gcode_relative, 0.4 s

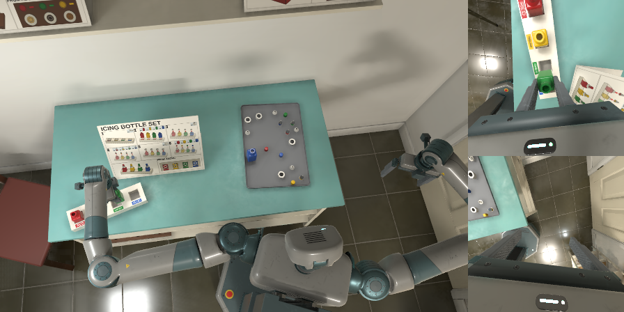R 480 -318 320, 0 0 -100, 0 -100 0, 128. L 156 775 127, 0 -1 -100, 79 61 -1, 39. Base. Camera -121 212 1659, 36 8 -93, 27 -96 2

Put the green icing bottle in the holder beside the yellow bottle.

T2 G91 G1 X-6.7 Y10.0 Z-9.6 A-0.1 B-0.3 C0.5 S29.2
